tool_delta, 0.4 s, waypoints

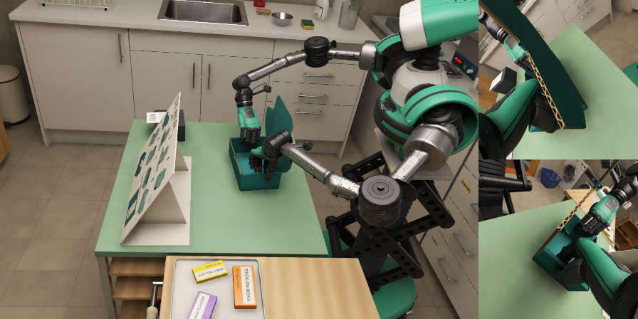R 119 833 1222, 1 100 0, 37 -1 -93, 4, tips 15 37 124, 20 58 125, 3 55 125, -13 52 122, -28 54 110. L 163 826 1029, 0 100 -3, 19 -3 -98, 38, tips 15 -21 125, 21 -73 126, 4 -76 126, -12 -73 121, -28 -75 109. Base. Camera 1683, 5 60 80, 100 -9 0

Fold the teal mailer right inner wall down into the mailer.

R500500500500500500506t500496499i500503499m500504499r500503500l500504500 L501507507497500500494t500494500i500500500m500501500r500505500l500507500 B500500500
